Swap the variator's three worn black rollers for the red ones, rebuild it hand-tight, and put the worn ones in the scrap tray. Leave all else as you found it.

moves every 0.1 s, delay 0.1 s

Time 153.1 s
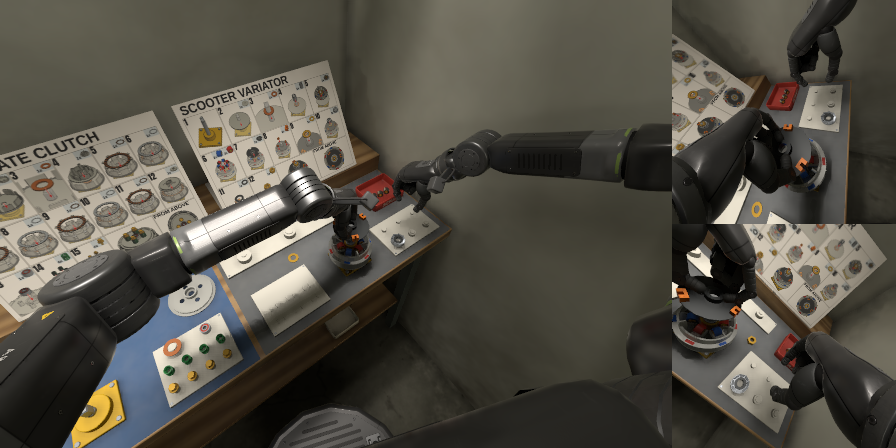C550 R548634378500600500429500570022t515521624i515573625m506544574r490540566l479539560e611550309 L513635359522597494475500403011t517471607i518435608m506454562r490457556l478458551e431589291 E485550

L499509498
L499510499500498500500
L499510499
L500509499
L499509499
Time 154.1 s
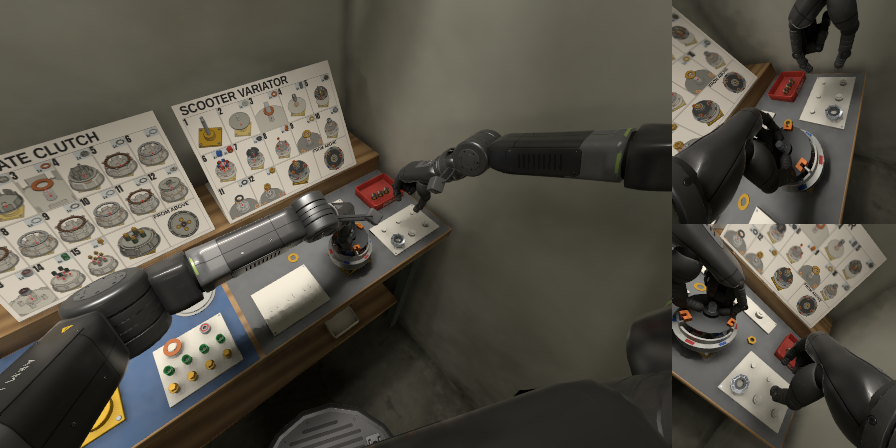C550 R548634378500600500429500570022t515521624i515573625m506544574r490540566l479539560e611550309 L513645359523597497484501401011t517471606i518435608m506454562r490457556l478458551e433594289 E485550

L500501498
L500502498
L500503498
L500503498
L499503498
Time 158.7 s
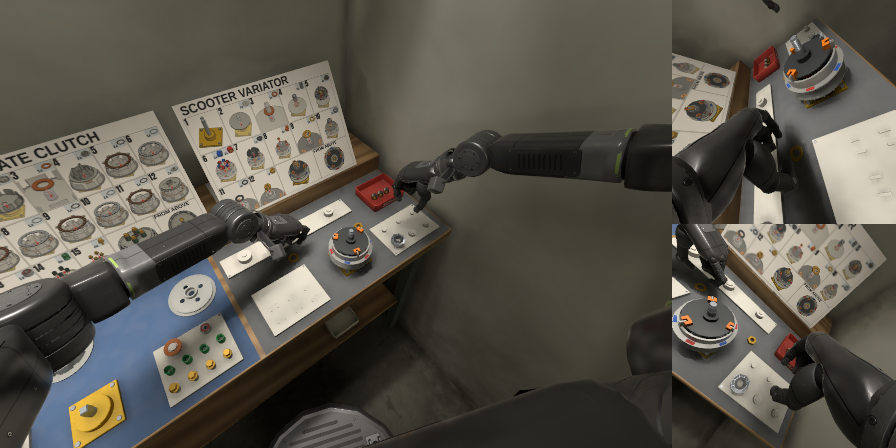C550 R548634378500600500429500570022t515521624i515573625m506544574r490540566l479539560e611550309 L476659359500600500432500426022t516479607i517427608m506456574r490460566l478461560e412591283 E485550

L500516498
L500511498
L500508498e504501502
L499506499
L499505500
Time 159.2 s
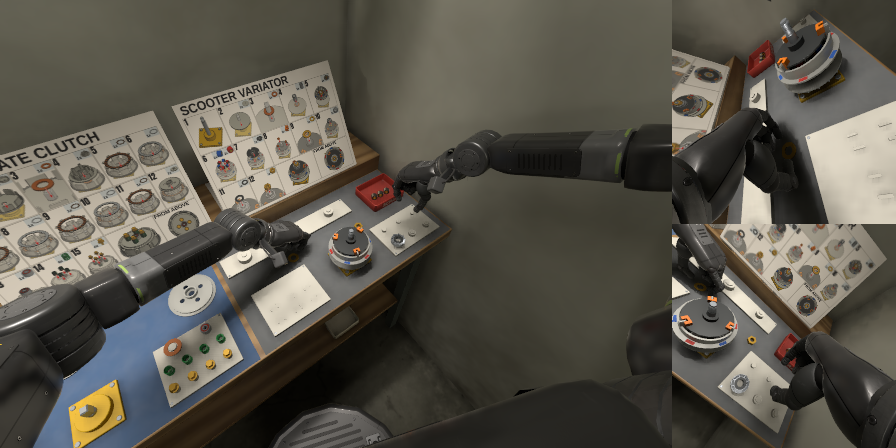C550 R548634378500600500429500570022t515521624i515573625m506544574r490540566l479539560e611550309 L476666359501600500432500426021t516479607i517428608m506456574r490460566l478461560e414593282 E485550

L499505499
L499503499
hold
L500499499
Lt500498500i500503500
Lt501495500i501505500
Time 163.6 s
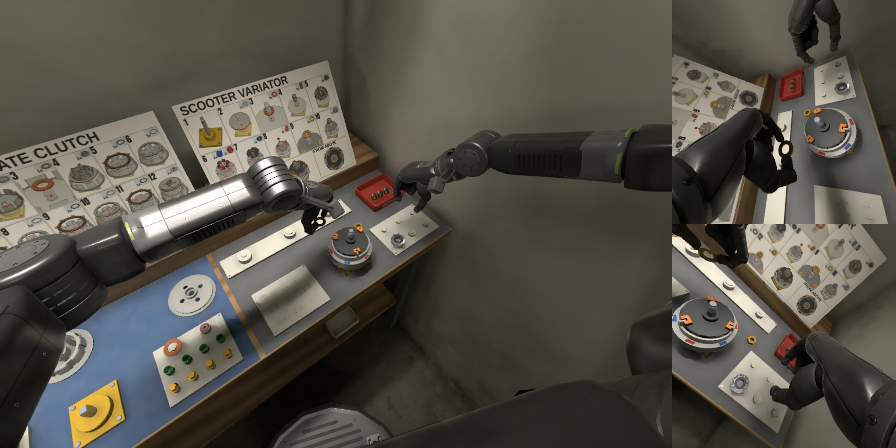C550 R548634378500600500429500570022t515521624i515573625m506544574r490540566l479539560e611550309 L496631359500600500459500409012t517472607i518435608m506455564r490459558l478459552e420580292 E485550

L540498499501482500500e547501511
L525498498501489500500
L509499498
L499499499500499500500
hold
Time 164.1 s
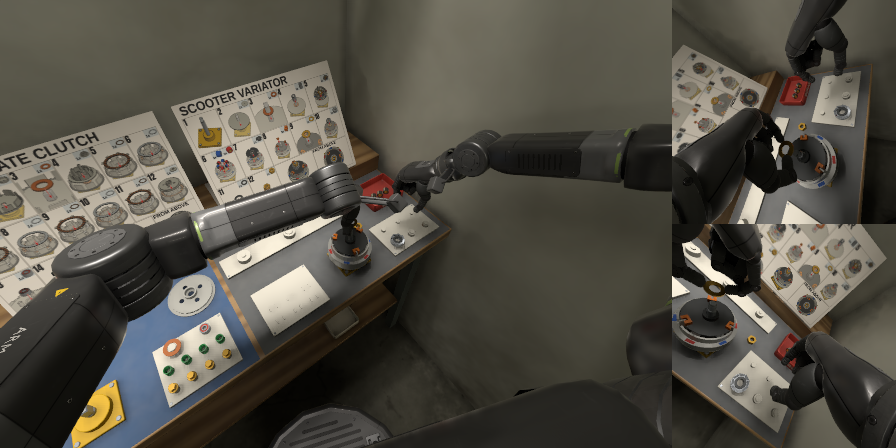C550 R548634378500600500429500570022t515521624i515573625m506544574r490540566l479539560e610550309 L512631359500600500481500402012t517473607i517436608m506455564r490458557l478459552e436580296 E485550

hold
Rt500495500i500504500 L500507499
L500515499
Ri500504500 L500519499
L499517499
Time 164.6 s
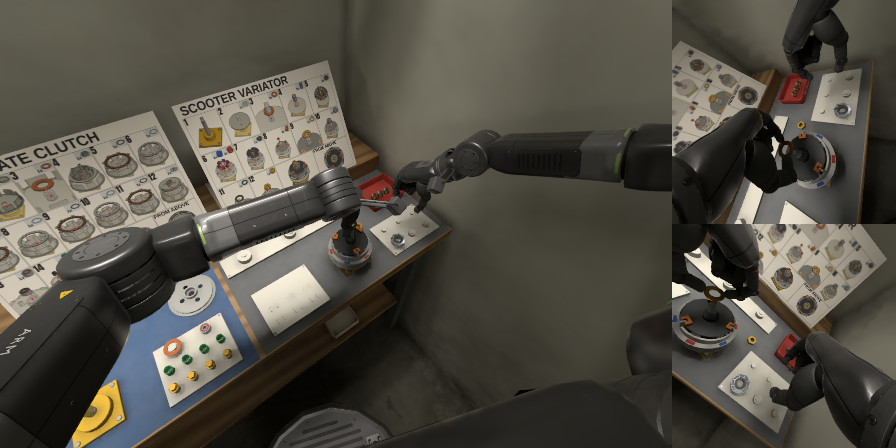C550 R548634378500600500429500570027t515518624i515576625m506544574r490540566l479539560e611550309 L512634359500600500481500402012t517473607i517436608m506455564r490458557l478459552e437582296 E485550

L499515499
L499513499
L500510499
L500507499
L500505498
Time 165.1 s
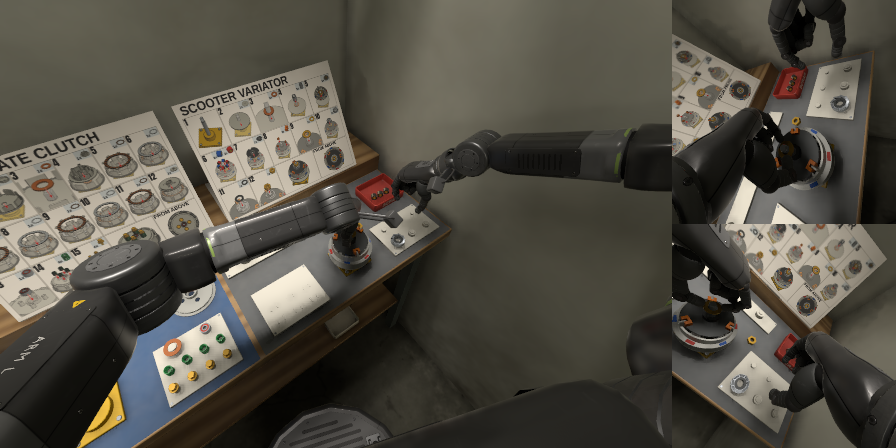C550 R548634378500600500429500570029t515516624i515578625m506544574r490540566l479539560e611550309 L512642360500600500481500402012t517473607i517436608m506455564r490458557l478459552e439586294 E485550

L499505498
L499505499
L499505499
hold
L499500499t499497498i501505498
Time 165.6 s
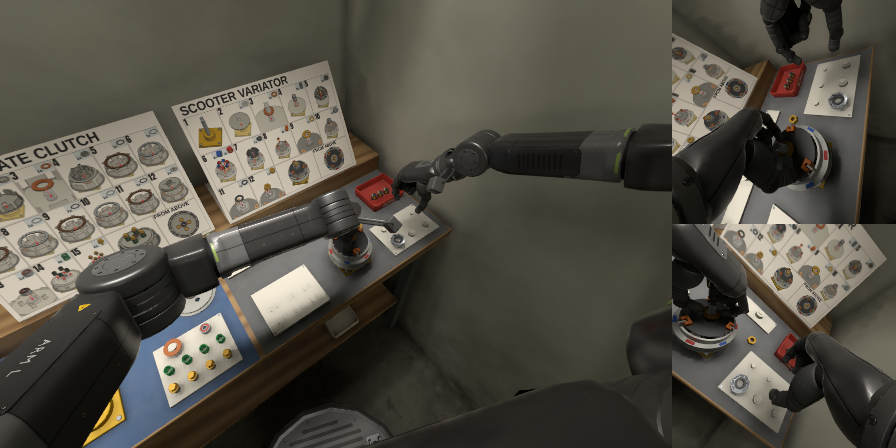C550 R548634378500600500429500570029t515516624i515578625m506544574r490540566l479539560e611550309 L512645359500600500481500402012t517473607i518436608m506455564r490458557l478459552e439588293 E485550

Lt500499499i500502499
Lt500501500i500499500
Lt500502500
Lt500503500i500497500
Lt499505500i499493500m500501503r500500502l500500502
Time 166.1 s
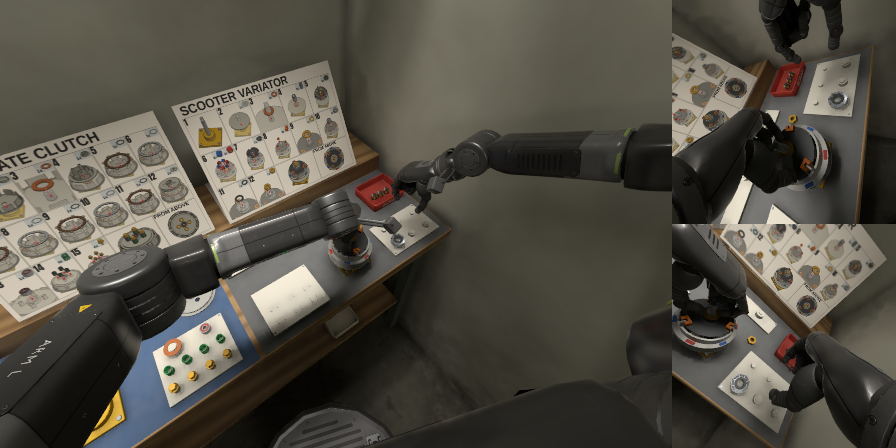C550 R548634378500600500429500570029t515516624i515578625m506544574r490540566l479539560e611550309 L512646359500600500481500402013t517474607i517435608m506455564r490458557l478459552e439588293 E485550

Lt499505500i499492500m500500506l500500503
Lt499504499m500501507r500502506l500501503
Lm500500506r500501504
Lt500500499i500499499m500500503r500500504l501502503
Li500500499m500500504r500500502
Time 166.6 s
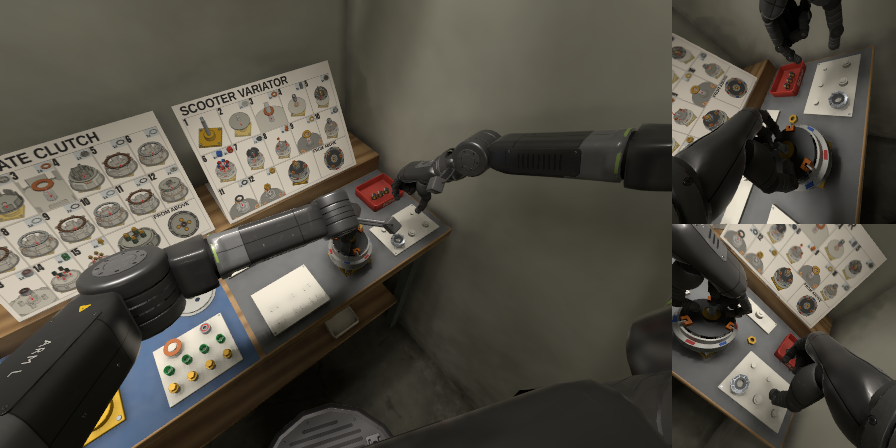C550 R548634378500600500429500570029t515516624i515578625m506544574r490540566l479539560e611550309 L512646359500600500481500402023t516480607i516427608m506456571r490459562l478460555e439588293 E485550

Lm500500502r500500502l501501503
Lr500500502
L499496499r500500502
L499492499l500500501
L499487499r500501501
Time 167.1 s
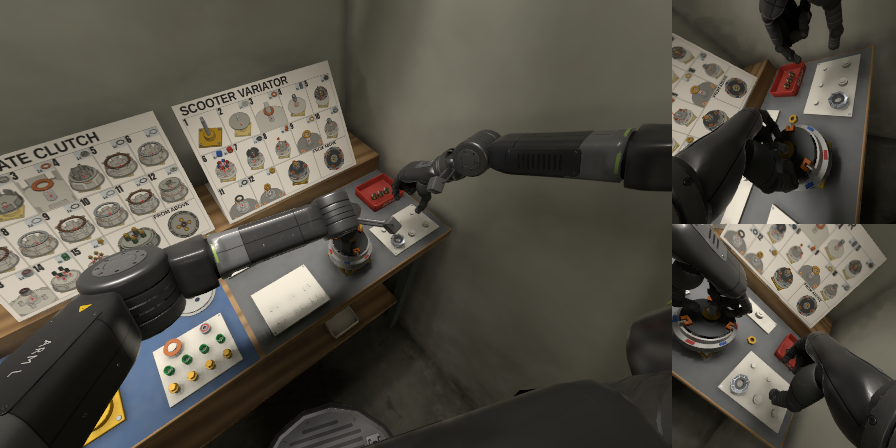C550 R548634378500600500429500570029t515516624i515578625m506544574r490540566l479539560e611550309 L512646359500600500481500402023t516479606i517427607m506456574r490459565l479461559e439588293 E485550

L499483498e498490504
L497474497e494485506
L492467495
L477471487
L462481479
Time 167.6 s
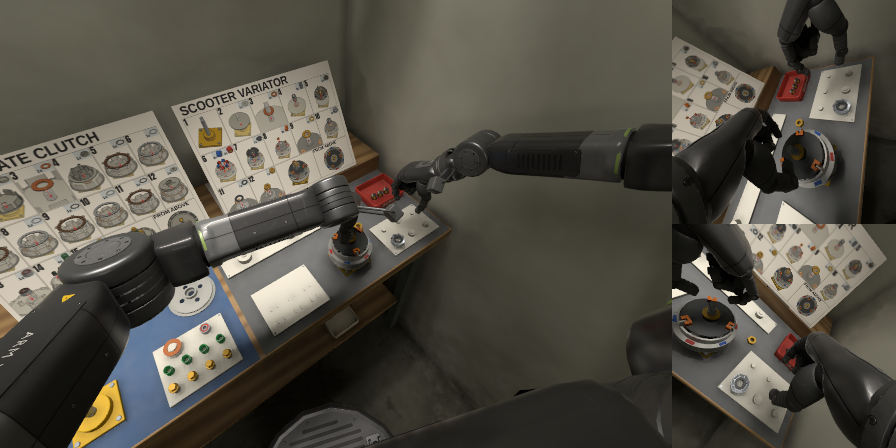C550 R548634378500600500429500570029t515516624i515578625m506544574r490540566l479539560e611550309 L511635359500600500481500402023t516479606i517427607m506456574r490460566l479461559e436582295 E485550

L452490474
R498500496500499500500 L450492472e449497482
R495510487500497500500 L449494471e449495478
R493521478500496500500 L450494472
R493526478500496500500e501515499 L450494472
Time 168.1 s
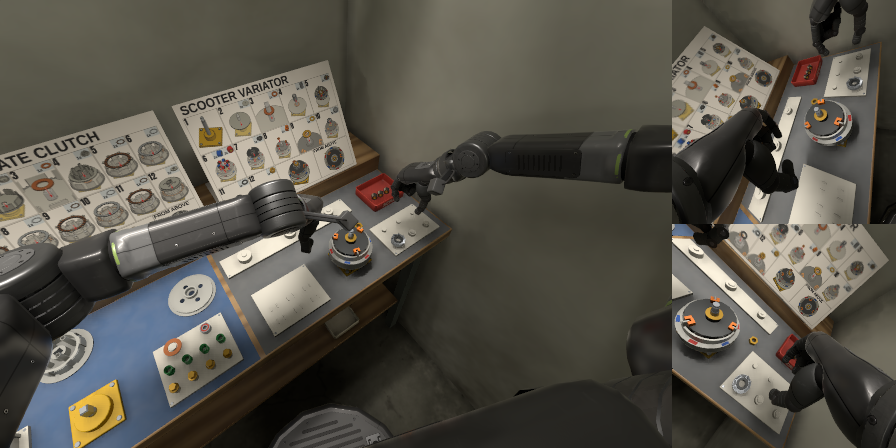C550 R548636376500600500428500569029t515516624i515578625m506544574r490540566l479539560e612551309 L489629347500600501481501402023t516479606i517427607m506456574r490460566l479461559e412581288 E485550

R494525483500497500500e501516499 L450493472
R496524489 L449493471
R497522494501499500500 L450493472e459488461
R499513497 L450493472e462485458
L450494473e463484454
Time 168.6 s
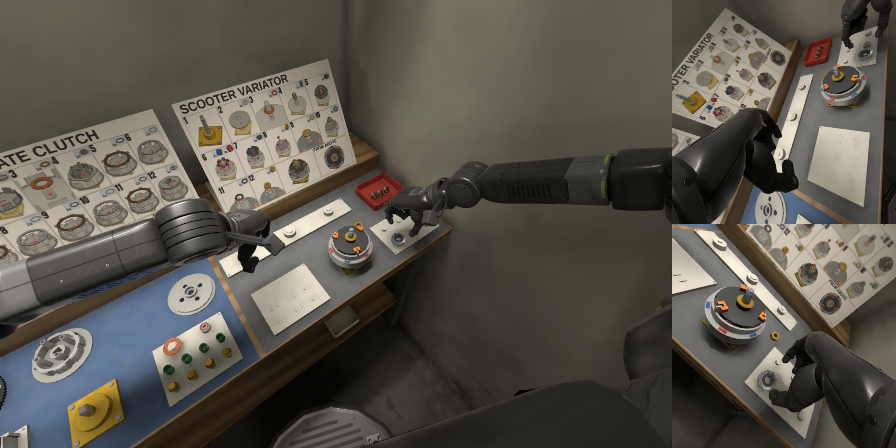C550 R545648369500600500425500566029t515516624i515578625m506544574r490540566l479539560e611556310 L464625333500600501481501402023t516479606i517427607m506456574r490460566l479461559e389577271 E485550

R500500499 L450495472
L449493472
L450492472
L453493474
L470495483
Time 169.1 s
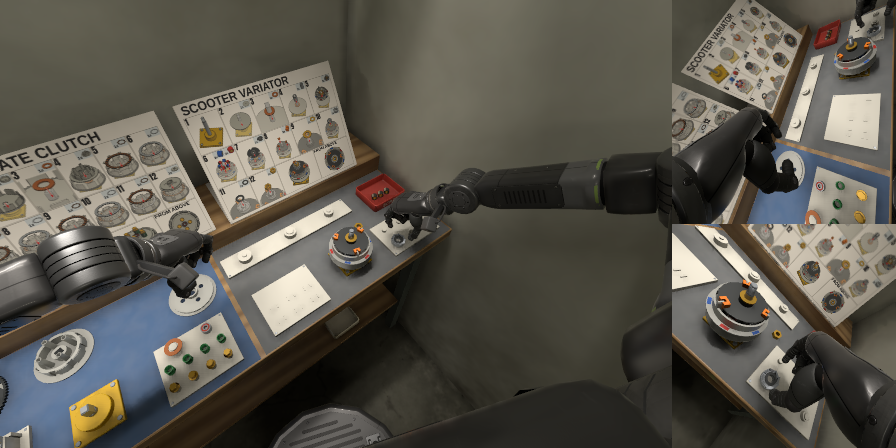C550 R546650369500600500425500566029t515516624i515578625m506544574r490540566l479539560e611557310 L438623320500600500481500402023t516479606i517427607m506456574r490460566l479461559e372570245 E485550

L488498493
hold
hold
hold
hold
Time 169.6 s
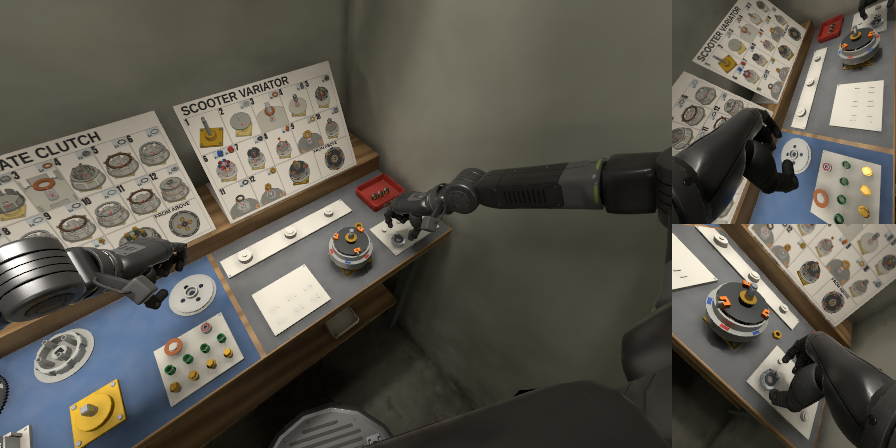C550 R546651370500600500425500566029t515516624i515578625m506544574r490540566l479539560e610557311 L431622316500600500481500402023t516479606i517427607m506456574r490460566l479461559e369567236 E485550

hold
R500499500 L500500499
hold
hold
hold
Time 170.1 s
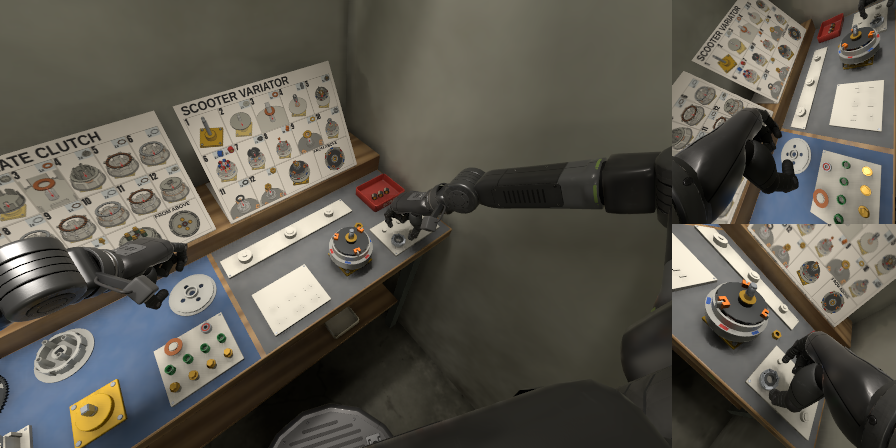C550 R546651370500600500425500566029t515516624i515578625m506544574r490540566l479539560e610557311 L431622316500600500481500402023t516479606i517427607m506456574r490460566l479461559e369567236 E485550

R501509499
R501517498
R501519498
R500514500
R500512500500500500500
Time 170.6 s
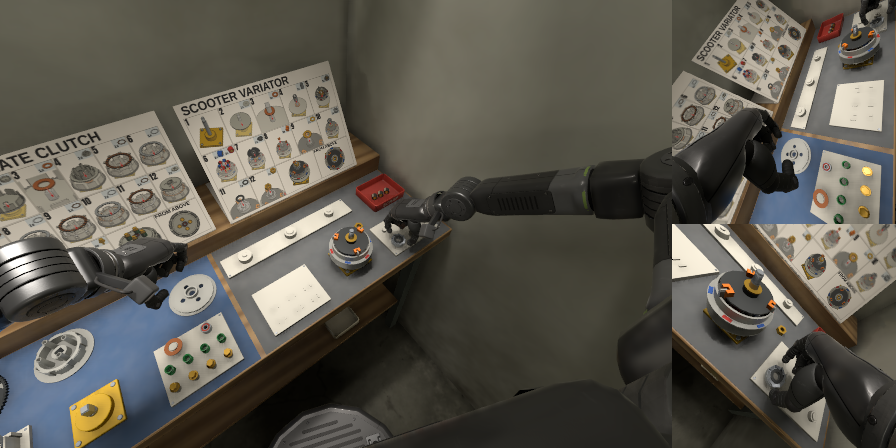C550 R546657370500600500425500566029t515516624i515578625m506544574r490540566l479539560e609560312 L431622316500600500481500402023t516479606i517427607m506456574r490460566l479461559e369567236 E485550

R500511499
R501507499e500507499
hold
hold
hold
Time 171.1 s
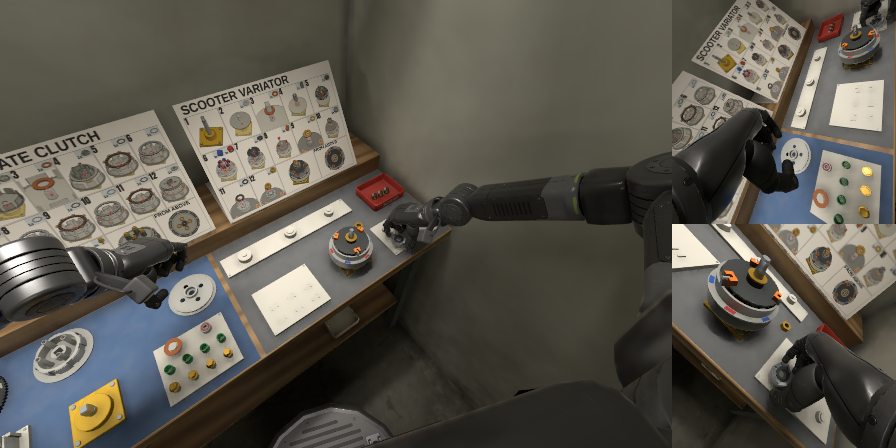C550 R546661370500600500424500566029t515516624i515578625m506544574r490540566l479539560e608563312 L431621316500600500481500402023t516479606i517427607m506456574r490460566l479461559e369567236 E485550

hold
Rt501506500i500495500
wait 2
Rt500504500i500496500
Rt500503500i500496500
Rt499500500i500496500
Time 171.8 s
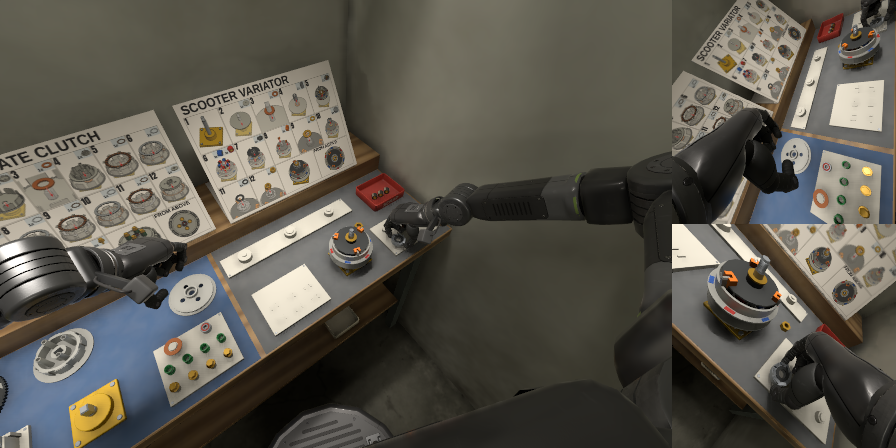C550 R546660370500600500424500566021t515522624i515573625m506543574r490540566l479539560e608563312 L431621316500600500481500402023t516479606i517427607m506456574r490460566l479461559e369567236 E485550

R500497499t500503499i500496499
R500494499t501509498i501491498m500500497r500500497l500500498
R500488499t501515497i501487497l501500497
R500483499m500500497r500500497
R500473499t501514497i502487497m500500497r500500497l501501497
R499462499m500500497r500500497
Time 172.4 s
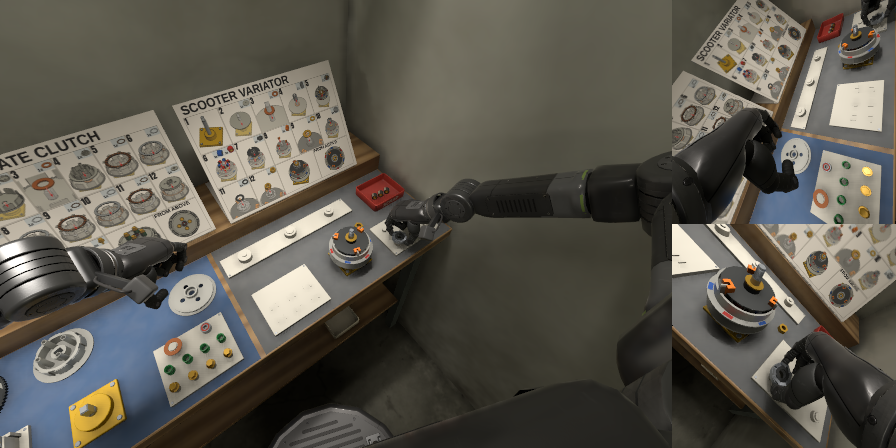C550 R546657370500600500425500566018t515523624i515571625m506543571r490540563l479539557e609561311 L431622316500600500481500402023t516479606i517427607m506456574r490460566l479461559e369567236 E485550

R498453499m500500497l501500498
R496449498i501486497m500500497r500500497l500500498e511478491
R489453495
R478461492m500500497r500501497l500500498
R469473490
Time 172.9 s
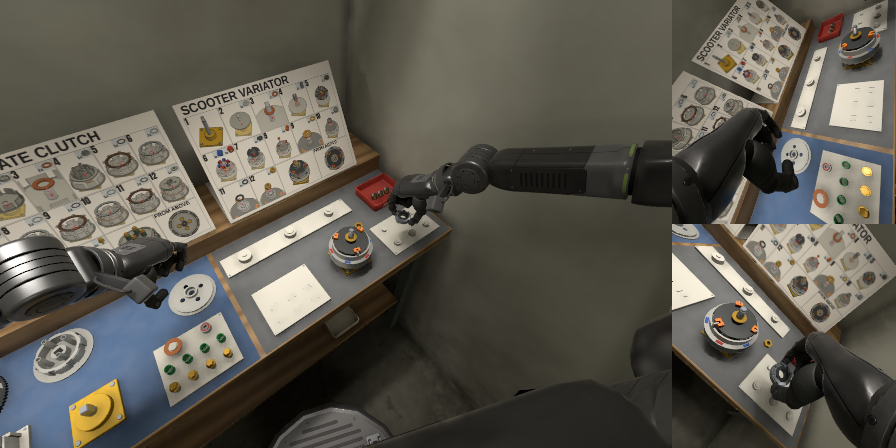C550 R544635369500600501425500566018t515524624i515571625m506544567r490540559l479540554e615552307 L431621316500600500481500402023t516479606i517427607m506456574r490460566l479461559e369567236 E485550

R462484488m500500497r500501498l500501498 L500499500
R460493487
R459496487
R459498486m500501499r500501499l500501499
R459499486e475500518
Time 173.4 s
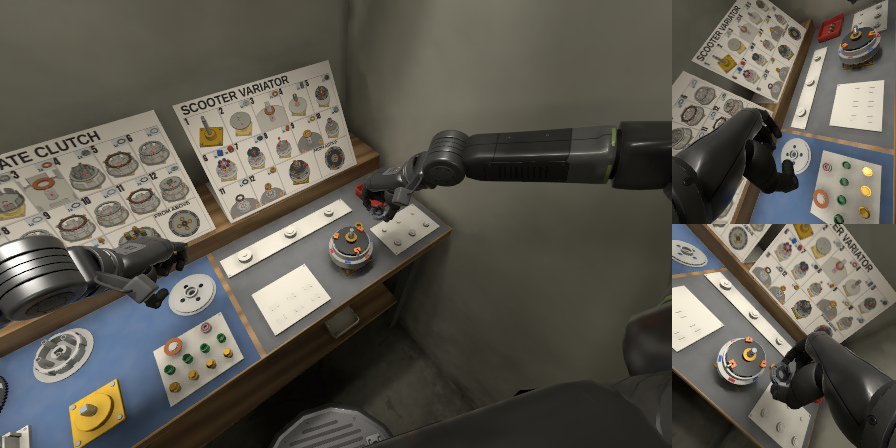C550 R526627363500600500425500566018t515524624i515571625m506544563r490541557l478541552e608550313 L431621316500600500481500402023t516479606i517427607m506456574r490460566l479461559e369567236 E485550

R468499488
R484498494m500501500r499502499
hold
hold
hold
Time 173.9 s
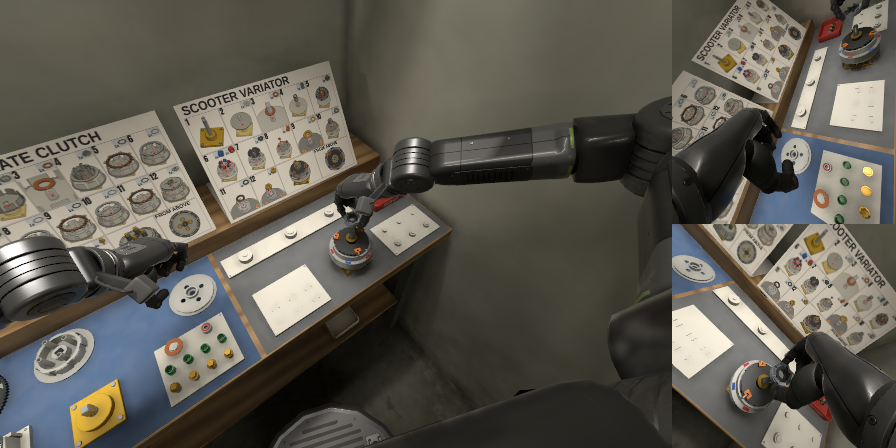C550 R513627359500600500425500566019t515524624i515571625m506545563r490543556l478541551e601551318 L431622316500600500481500402023t516479606i517427607m506456574r490460566l479461559e370567236 E485550

hold
R500511499
R500521499
R501523498
R501516499
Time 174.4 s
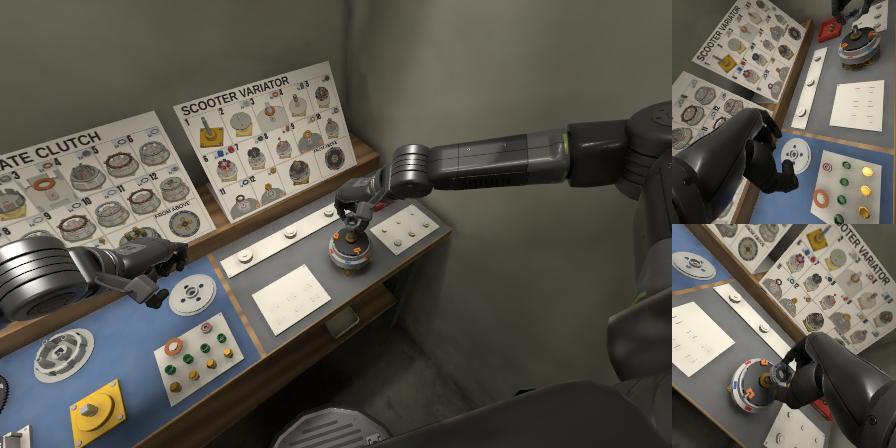C550 R513632359500600500424500566019t515524624i515571625m506545563r489543556l478541551e600553319 L431622316500600500481500402023t516479606i517427607m506456574r490460566l479461559e370567237 E485550

R501512499
R500510499
R500509499
R500507499
R501505499
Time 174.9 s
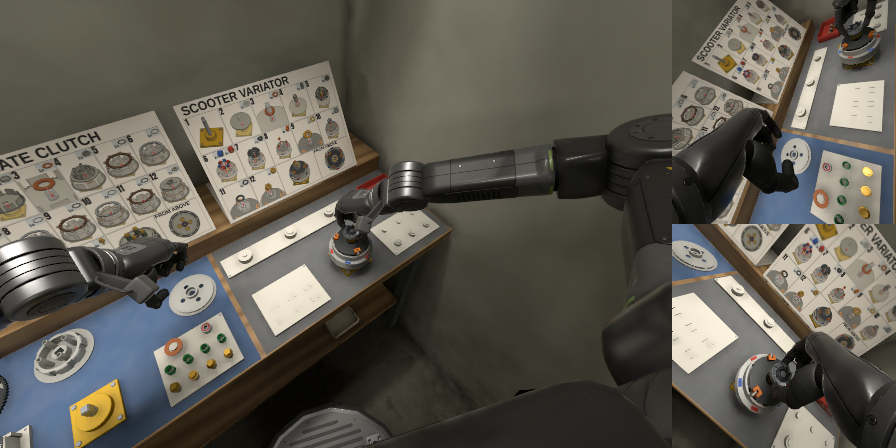C550 R513639359500600500424500566019t515524624i515571625m506545563r489543556l478541551e599557319 L431622316500600500481500402023t516479606i517427607m506456574r490460566l479461559e370567236 E485550

R501505499
R501505499
R500505499
hold
Rt500510498i502490498
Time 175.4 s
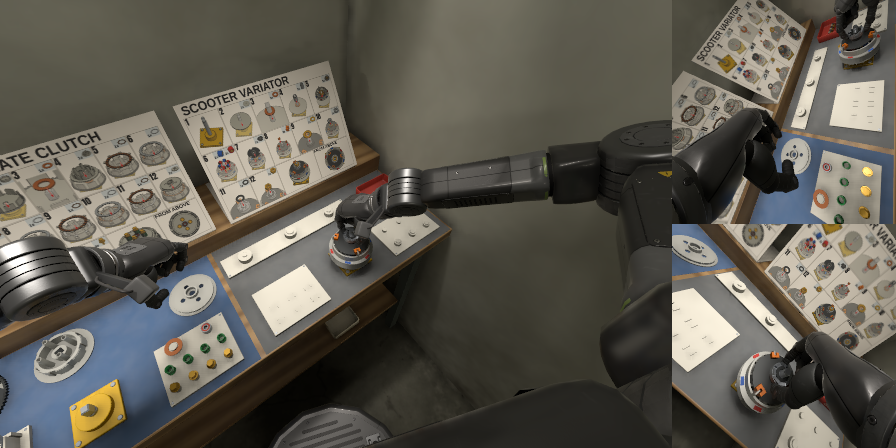C550 R513642359500600500425500566019t515524624i515571625m506545563r489543556l478541551e598559319 L431622316500600500481500402023t516479606i517427607m506456574r490460566l479461559e370567236 E485550

Rt500504499i501497499
Rt500499500i500501500
Rt500499500i499501500
Rt500498500i499502500
Rt500498500i500502500
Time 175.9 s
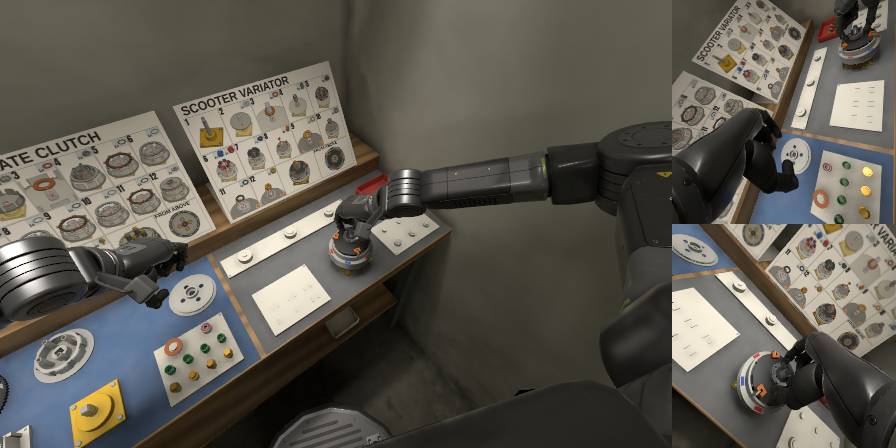C550 R513643359500600500424500566022t515522624i515573625m506545563r489543556l478541551e598560319 L431622316500600500481500402023t516479606i517427607m506456574r490460566l479461559e370567236 E485550

Rt500495500i500505500m500499502r500499501l500499501
Rt500495500i500504500m500499505
Ri500503500m500500506r500498506l500499504
Rm500500506r500499504
Rm500500506r500498507l501499506
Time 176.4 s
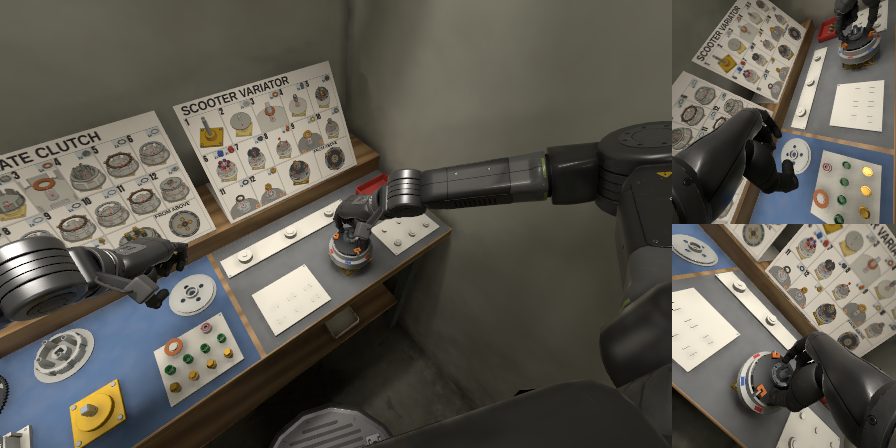C550 R513643359500600500424500566029t515517624i514577625m506544567r490542557l478540552e598560319 L431622316500600500481500402023t516479606i517427607m506456574r490460566l479461559e370567236 E485550

R501496499m500499505
R501491499r500499505l501499504
R500485499r500500502e502488500
R501480502500499500500t500503500i500498500m500500501r500500502
R504478514500497500500t500505500i500495500
